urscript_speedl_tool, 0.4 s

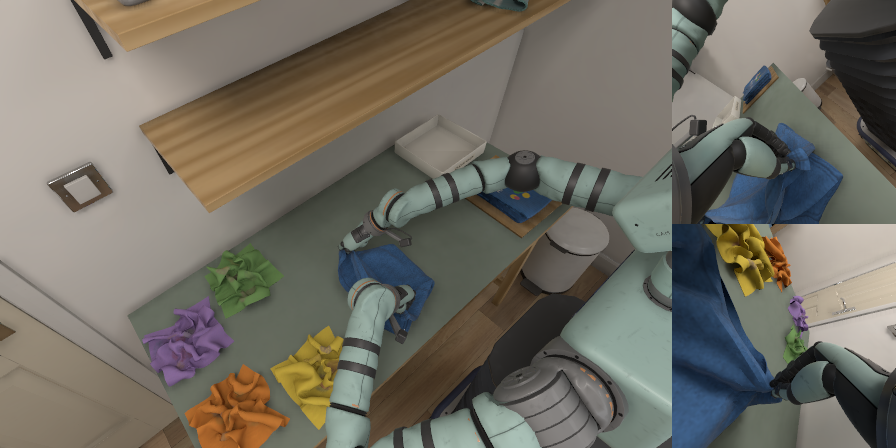R -22 848 584, -22 92 33, -88 -4 -48, 0, tips 11 36 105, 18 40 105, 3 40 106. L 98 851 404, 1 100 0, -68 0 -73, 0, tips 12 -40 104, 16 -52 104, 4 -51 105. Base. Camera 1720, -5 78 62, 100 7 0

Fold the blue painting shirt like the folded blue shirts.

speedl(in_tool([-0.052, -0.058, -0.079, 0.01, -0.08, 0.00]), a=5) # right
rq_move(255) # right
set_thumb([0.000, 0.000, 0.000]) # right
set_index([0.000, 0.000, 0.000]) # right
set_middle([0.000, 0.000, 0.000]) # right
speedl(in_tool([0.022, -0.068, -0.089, 0.00, 0.00, -0.04]), a=5) # left
rq_move(255) # left
set_thumb([0.000, 0.000, 0.000]) # left
set_index([0.000, 0.000, 0.000]) # left
set_middle([0.000, 0.000, 0.000]) # left
set_base([0.000, 0.000, 0.000])
